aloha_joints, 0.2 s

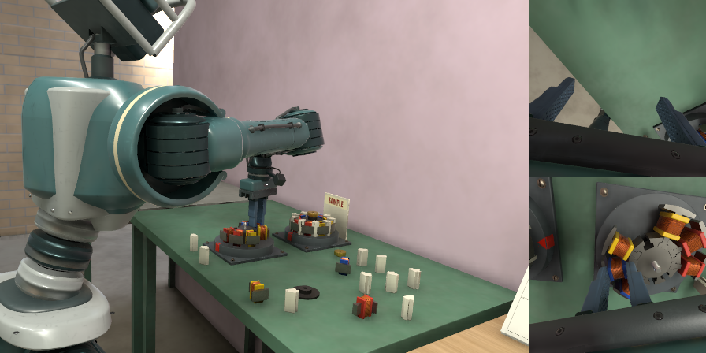R joints 94 -5 -105 64 -79 78 -33, 488 84 893, 0 2 -100, -98 -17 0, 23. L joints 116 72 -117 107 -83 85 -113, 417 369 951, 0 -1 -100, 55 -83 1, 110. Torso joints 365. Base. Camera -286 -784 1206, 67 73 -16, 74 -67 5
[2.017, 1.256, -2.039, 1.874, -1.451, 1.488, -1.973, 1.00, 1.645, -0.084, -1.828, 1.116, -1.376, 1.356, -0.575, 0.21, 0.365, 0.000, 0.000, 0.000]

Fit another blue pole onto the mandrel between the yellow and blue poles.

[2.017, 1.256, -2.039, 1.873, -1.451, 1.488, -1.973, 1.00, 1.643, -0.085, -1.828, 1.116, -1.377, 1.355, -0.582, 0.35, 0.365, 0.000, 0.000, 0.000]
